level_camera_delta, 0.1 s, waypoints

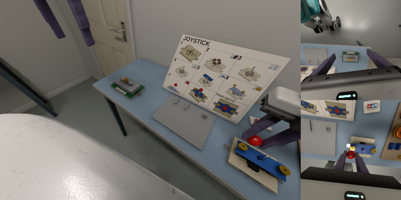R 318 317 118, 0 100 0, 77 0 -64, 34. L -241 114 364, 0 100 0, -89 0 45, 128. Base. Camera 444, 0 75 66, 100 0 0

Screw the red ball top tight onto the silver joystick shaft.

R544505473500420499497 L500500500
